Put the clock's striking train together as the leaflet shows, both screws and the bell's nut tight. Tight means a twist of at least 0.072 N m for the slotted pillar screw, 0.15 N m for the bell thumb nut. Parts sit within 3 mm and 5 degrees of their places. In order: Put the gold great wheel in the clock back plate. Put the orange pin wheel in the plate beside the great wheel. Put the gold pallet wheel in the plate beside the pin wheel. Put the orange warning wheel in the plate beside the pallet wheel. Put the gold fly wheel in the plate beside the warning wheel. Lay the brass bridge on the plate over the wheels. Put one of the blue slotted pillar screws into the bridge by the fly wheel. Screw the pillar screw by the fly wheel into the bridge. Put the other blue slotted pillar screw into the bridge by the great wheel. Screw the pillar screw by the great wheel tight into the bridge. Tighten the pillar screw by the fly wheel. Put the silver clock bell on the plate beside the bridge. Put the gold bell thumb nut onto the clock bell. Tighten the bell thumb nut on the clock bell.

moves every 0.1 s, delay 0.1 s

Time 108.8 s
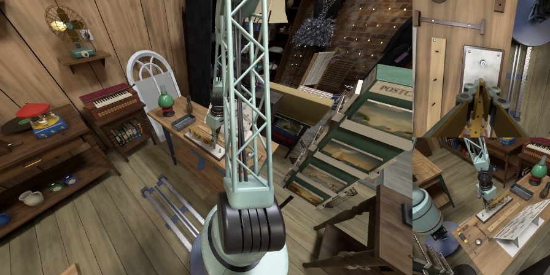C544 R516678420497600499426497433007e519481386

R500501500500522498500
hold
R500501500
hold
R499500500500499501500
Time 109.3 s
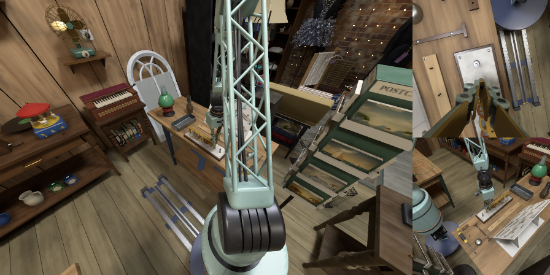C544 R517678420501600500410501456007e520481386

hold
R499500500499501503500
hold
hold
hold
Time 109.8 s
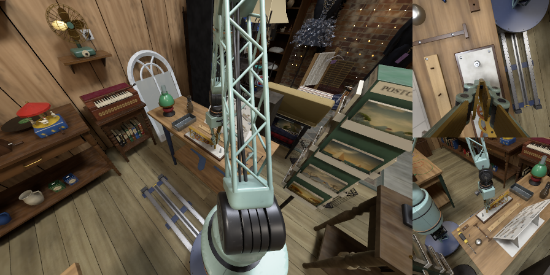C544 R517678420501600499411501454007e519481386

hold
R499501500
R499501499500499498513
R498501499501499502500
hold
